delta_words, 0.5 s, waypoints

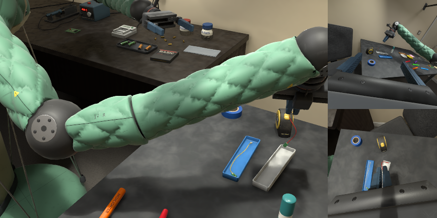R 284 429 676, 9 87 49, 98 1 -21, 5. L 30 381 1090, 57 7 -82, -81 -11 -57, 110. Camera 587, -1 53 85, 100 2 0

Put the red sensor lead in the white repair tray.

R left 53 down 78 near 64 tipaway 0 close 5 L right 0 tipaway 0
